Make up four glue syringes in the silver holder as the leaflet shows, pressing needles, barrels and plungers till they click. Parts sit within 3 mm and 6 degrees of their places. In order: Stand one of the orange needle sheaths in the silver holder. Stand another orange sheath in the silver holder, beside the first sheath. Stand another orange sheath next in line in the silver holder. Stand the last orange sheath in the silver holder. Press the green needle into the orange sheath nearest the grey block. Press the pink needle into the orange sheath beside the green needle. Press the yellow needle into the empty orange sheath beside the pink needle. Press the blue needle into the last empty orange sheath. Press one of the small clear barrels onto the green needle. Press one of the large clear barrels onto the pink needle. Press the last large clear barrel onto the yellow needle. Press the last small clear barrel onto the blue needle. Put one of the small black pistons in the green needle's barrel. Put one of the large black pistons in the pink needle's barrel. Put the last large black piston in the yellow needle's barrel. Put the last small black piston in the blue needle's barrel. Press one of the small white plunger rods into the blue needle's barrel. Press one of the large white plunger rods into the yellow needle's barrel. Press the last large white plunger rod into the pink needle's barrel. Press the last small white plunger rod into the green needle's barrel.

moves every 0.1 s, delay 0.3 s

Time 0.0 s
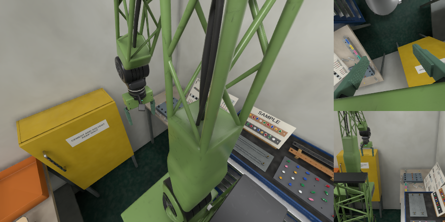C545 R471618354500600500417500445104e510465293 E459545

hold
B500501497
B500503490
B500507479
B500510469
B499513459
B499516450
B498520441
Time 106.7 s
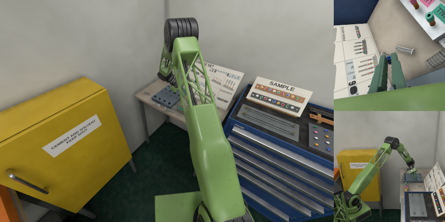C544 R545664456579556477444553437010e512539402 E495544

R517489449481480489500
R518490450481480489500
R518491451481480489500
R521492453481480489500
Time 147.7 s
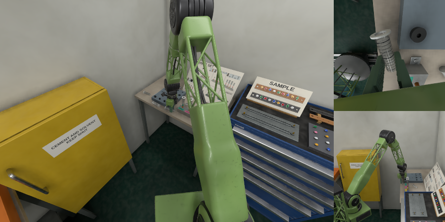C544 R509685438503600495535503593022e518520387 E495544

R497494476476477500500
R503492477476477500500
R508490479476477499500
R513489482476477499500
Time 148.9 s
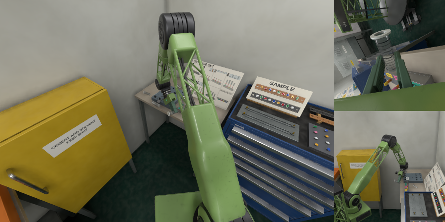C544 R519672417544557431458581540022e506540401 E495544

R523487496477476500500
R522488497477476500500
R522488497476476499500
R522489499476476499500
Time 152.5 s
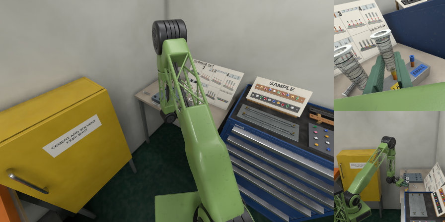C544 R559664427592508538538500408022e501543402 E495544

hold
R500502500
R500499500
R500498500
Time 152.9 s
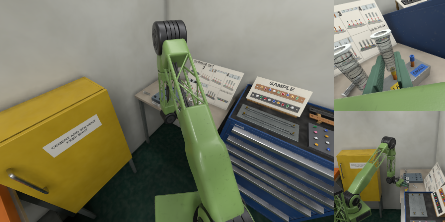C544 R560664427592508538538500408022e501543402 E495544

R500498500
R500498500
hold
hold
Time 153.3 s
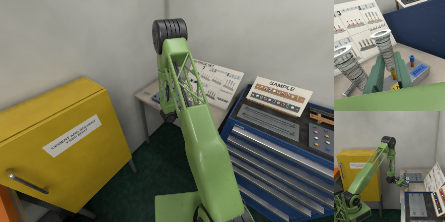C544 R560663427592509538538500408022e502542401 E495544

hold
R500502500
hold
R500502501
R500501500500500500510
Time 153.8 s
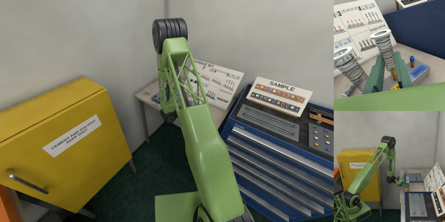C544 R560663427592509538538500408022e502542401 E495544

hold
hold
hold
hold
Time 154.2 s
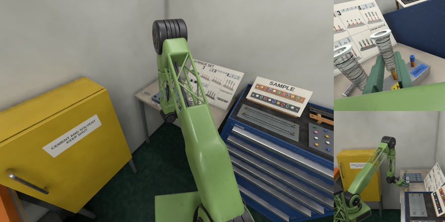C544 R560663427592509538538500408032e501542401 E495544

hold
R494499498
R487498494
R479497490503503500500
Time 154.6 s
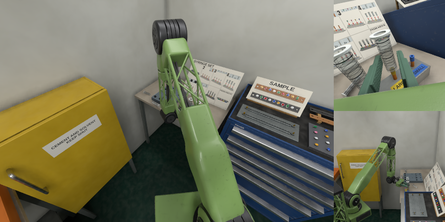C544 R559663427592509538538500408032e501542401 E495544

R475498487507507500505
R474499485513513499500
R476499484518519499500
R475501488520522499500
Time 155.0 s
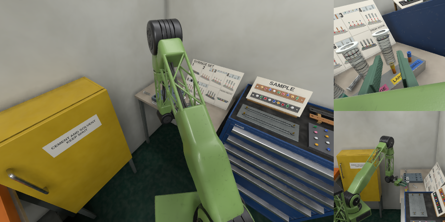C544 R550662422594506532532507405032e493542399 E495544

R473501492521523499500
R473502498522523499500
R474502503522523499500
R474503506521523499500
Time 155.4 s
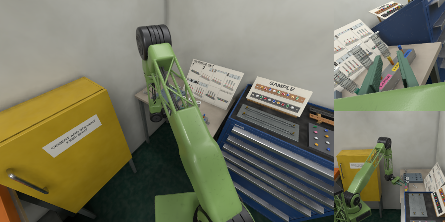C544 R541662418600500506506531405037e484548399 E495544

R475503508521523499500
R475503510522523498500
R476503512522524498500
R476504513521523499500
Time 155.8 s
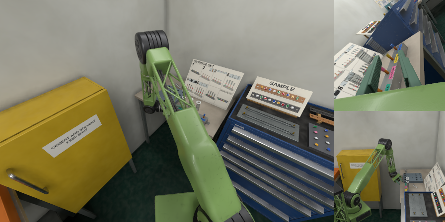C544 R529664420596502473477559423037e483553402 E495544

R477504513521523499500
R476504513522523499500
R477504515522523499500
R477504515522523499500
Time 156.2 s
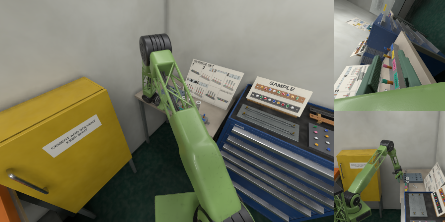C544 R518665425582514445458579456037e488557405 E495544

R477505516521523499500
R477504516521523499500
R477505517522524499500
R477505518522524499500
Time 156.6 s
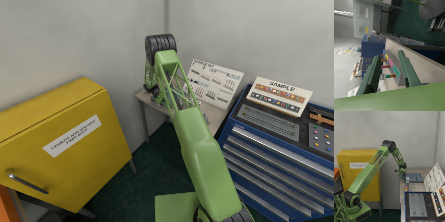C544 R508667431561533428452587499037e493557408 E495544

R477504519522523499500
R477505518522523499500
R477505519523523499500
R477505520522523499500
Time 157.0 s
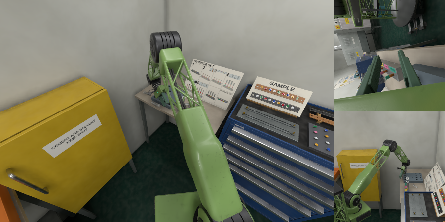C544 R496669439534558426462580546037e499553407 E495544

R477504520522523500500
R478504520523523500500
R478503521523523499500
R478503521523523499500
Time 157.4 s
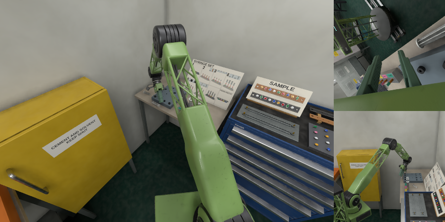C544 R487671447515577438482564575037e502545403 E495544

R479504522523523500500
R479503522523523500500
R479503523522523499500
R480503523522523499500
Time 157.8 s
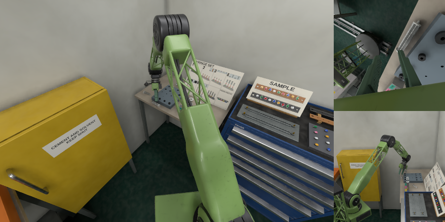C544 R476673457499595468515532593037e503536397 E495544

R480502524522521499500
R475502529516514499500
R470504536508507500500
R472506544503503500500
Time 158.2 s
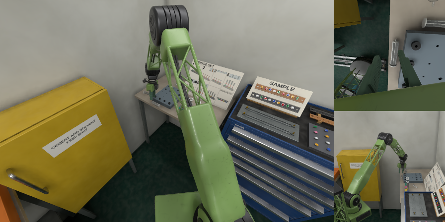C544 R467674467495600498545504589037e499530391 E495544

R477505547
R489505546
R501505542
R506505529
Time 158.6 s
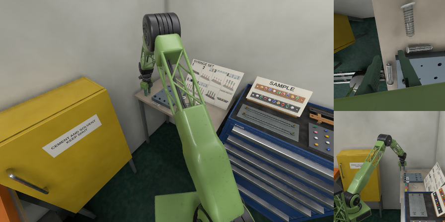C544 R457676483495600502548500588037e492540397 E495544

R505508515
R503507505
R502504502
hold
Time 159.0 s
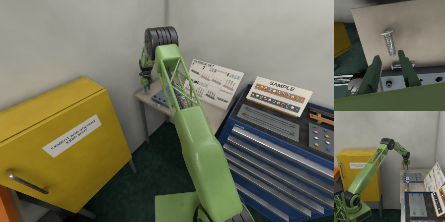C544 R458679495495600502548500588037e493550404 E495544

hold
R500506500500500500492
R500512500
R500518500
R500519500
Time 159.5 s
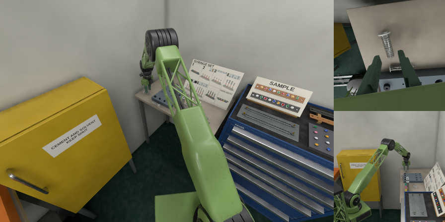C544 R458679496495600503548500588037e493551404 E495544

R500517500
R500513500
R500507500
R500505500
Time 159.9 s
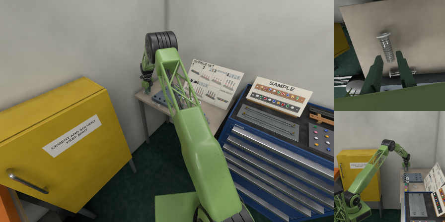C544 R458688496495600502548500588029e492556407 E495544

hold
hold
R500500500500500500470
hold
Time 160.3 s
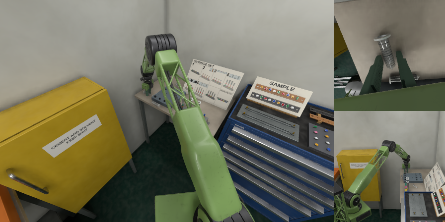C544 R458690496495600503548500588029e492557407 E495544

hold
hold
hold
hold
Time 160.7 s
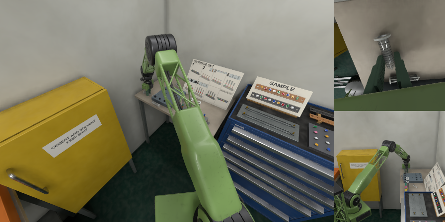C544 R458690496495600503548500588019e492557407 E495544

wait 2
R500495500
R500490499
R498485493497497500500
R497482486492493501500
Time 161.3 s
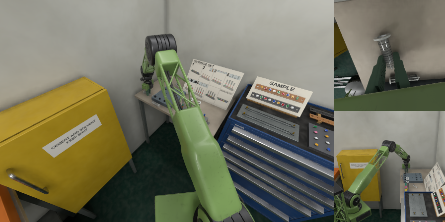C544 R458689496495600503548500588018e492557407 E495544

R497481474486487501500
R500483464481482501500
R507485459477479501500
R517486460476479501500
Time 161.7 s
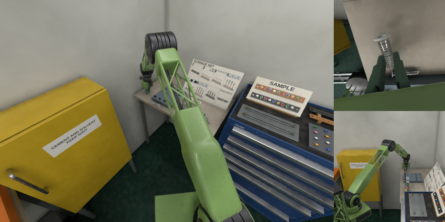C544 R457682490495600492539510592018e493553405 E495544

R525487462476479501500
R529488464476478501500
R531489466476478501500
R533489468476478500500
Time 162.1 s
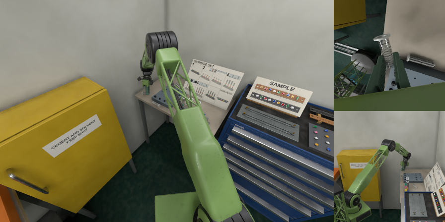C544 R463676473501592460510540591018e494555407 E495544

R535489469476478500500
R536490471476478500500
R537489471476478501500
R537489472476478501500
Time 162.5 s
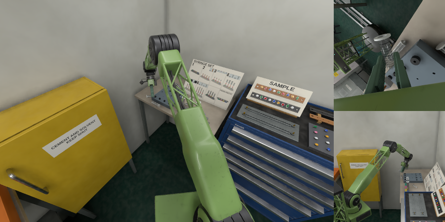C544 R475672461514576437485564575019e496559410 E495544

R537489473476477500500
R537490474476477500500
R538490474476478500500
R538490475477478500500
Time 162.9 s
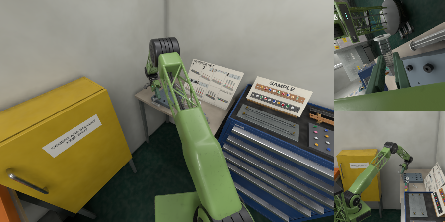C544 R492667447539550422463585536018e496562411 E495544

R537490476477477501500
R537490476477477501500
R537490477477477501500
R537491478477478501500
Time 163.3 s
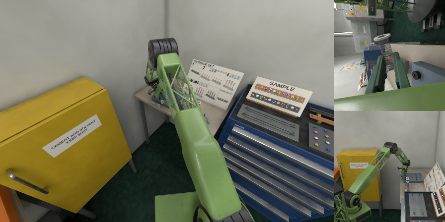C544 R508662436563524426457590493018e494561410 E495544

R538491478477478501500
R538492479477477501500
R537491479477477501500
R537492480477478501500
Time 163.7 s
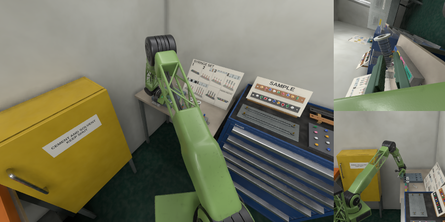C544 R522659428581506442463581456018e491556407 E495544

R538493481477478501500
R539495483477478501500
R540495484477478502500
R540497487477478502500
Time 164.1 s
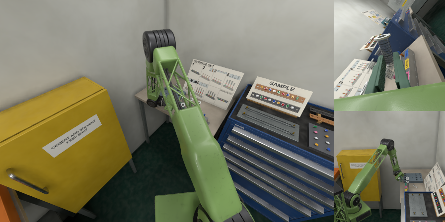C544 R540655418597491476485557419018e491549402 E495544

R541500493477478502500
R541503500477478502500
R537507508479480501500
R530510512482483501500
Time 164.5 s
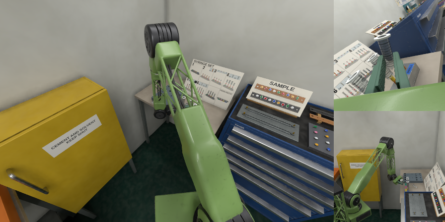C544 R555653413599491507510530405018e497543401 E495544

R519512511488489501500
R510510506493494501500
R503508503497497500500
R501505501
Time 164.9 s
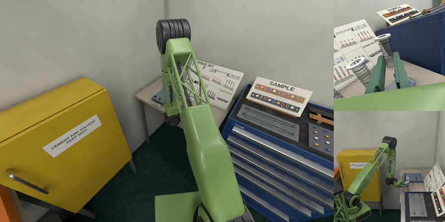C544 R570657416594498535535503406018e509543403 E495544

hold
hold
hold
R500505500
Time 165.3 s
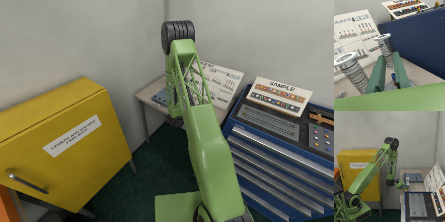C544 R571659417592500538538500408018e510544405 E495544

R500509500500500499500
R500510500
R500509500
R500508500
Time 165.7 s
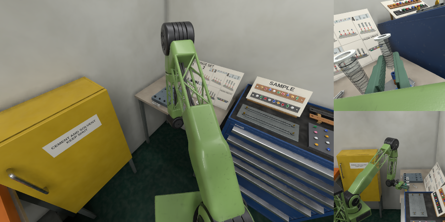C544 R571662417592499538538499408018e510547406 E495544

R500508500
R500508500
R500508501
hold
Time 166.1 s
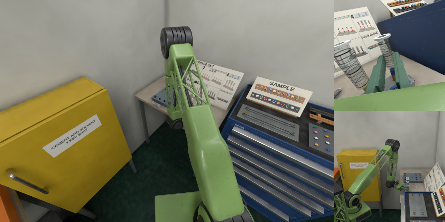C544 R571664417592498538538499408018e509551409 E495544

R500505500500500501500
hold
hold
R500502501
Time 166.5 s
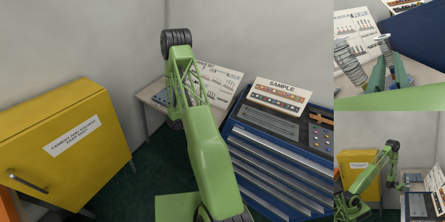C544 R571665417592498538538500408018e509552410 E495544

R500499501
R500498500
R500498500
hold
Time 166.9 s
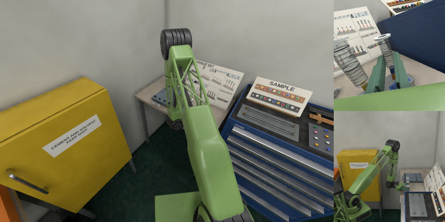C544 R571665417592499538538500408018e509551409 E495544

R500499500
hold
hold
R500502500
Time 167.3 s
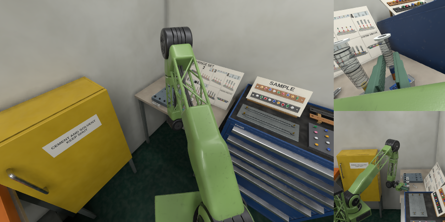C544 R571664417592499538538500408018e509550409 E495544

hold
R500502500
R500501500500500500510
R500501500500500500509
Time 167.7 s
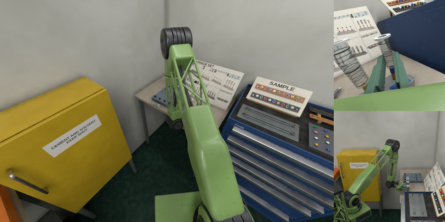C544 R571665417592499538538500408018e509551409 E495544

R500500500
hold
hold
hold
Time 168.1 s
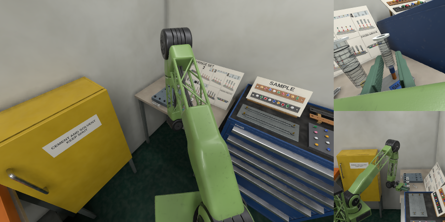C544 R571665417592499538538500408027e509551409 E495544

hold
hold
hold
R494499497
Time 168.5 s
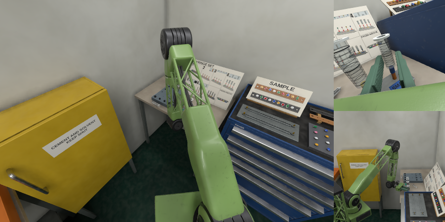C544 R571665417592499538538500408027e509551409 E495544

R487499494
R478498489500501504500
R472499484499502509506
R464500480498504517500
R460504482496507524500
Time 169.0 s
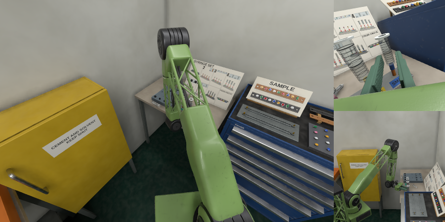C544 R566665415593501538538500407027e503549406 E495544

R457503491496508528500
R454504504496508529500
R454505514495508530500
R455505520495508531500
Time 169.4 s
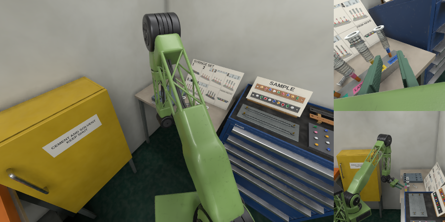C544 R547666409589535528527508404033e493530389 E495544

R457504524496508531500
R458503527496508531500
R460503527496507530500
R462502526497507528500
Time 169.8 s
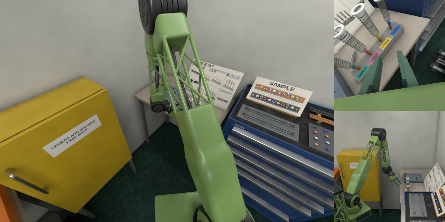C544 R528667417569571515511511401033e498514375 E495544

R466503524497506525500
R469502523497505523500
R472501522498505522500
R474501521498505521500
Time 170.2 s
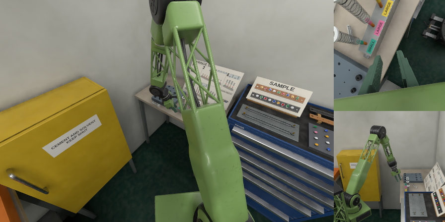C544 R513668427538592506498508400033e505508372 E495544

R476501521498505519500
R475501524498505518500
R474500528498504515500
R477501537499502510500
